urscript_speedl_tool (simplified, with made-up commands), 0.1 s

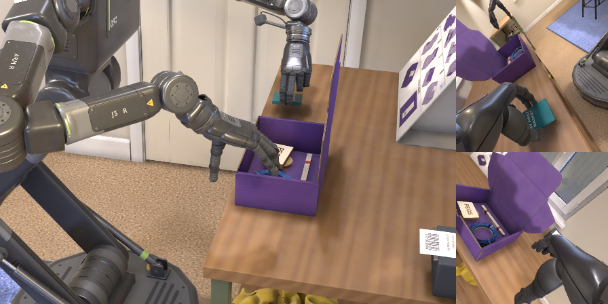R 44 749 1216, 13 99 2, 97 -14 19, 95, tips 15 -8 124, 21 102 126, 4 102 126, -13 102 121, -28 100 105. L 173 855 1756, 0 100 0, 13 0 99, 46, tips 15 -13 125, 24 -74 126, 7 -74 125, -10 -40 60, -21 -40 55. Base. Camera 1662, 1 50 86, 100 -2 0

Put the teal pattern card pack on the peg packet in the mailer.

right: speedl(in_tool([0.000, 0.000, 0.000, 0.00, 0.00, 0.00]), a=5)
right: rq_move(3)
right: set_thumb([0.000, 0.000, 0.000])
right: set_index([0.000, 0.000, 0.000])
right: set_middle([0.000, 0.000, 0.000])
right: set_ring([0.000, 0.000, 0.000])
right: set_little([0.000, 0.000, 0.000])
left: speedl(in_tool([0.005, -0.111, -0.181, 0.00, 0.00, 0.00]), a=5)
left: rq_move(173)
left: set_thumb([0.000, 0.000, 0.000])
left: set_index([0.000, 0.000, 0.000])
left: set_middle([0.000, 0.000, 0.000])
left: set_ring([0.000, 0.000, 0.000])
left: set_little([0.000, 0.000, 0.000])
set_base([0.000, 0.000, 0.00])
